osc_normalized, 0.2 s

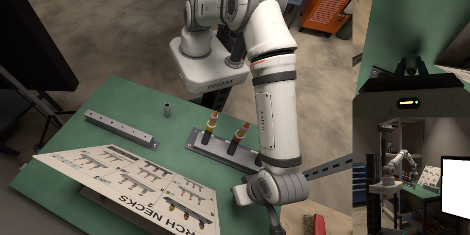R 159 664 37, 0 -1 -100, 99 -14 0, 30. Base. Camera 384 658 609, -18 -51 -84, -95 32 1

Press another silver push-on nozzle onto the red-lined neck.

[-0.007, -0.008, 0.088, 0.000, 0.000, 0.000, 0.97, 0.000, 0.000, 0.000]
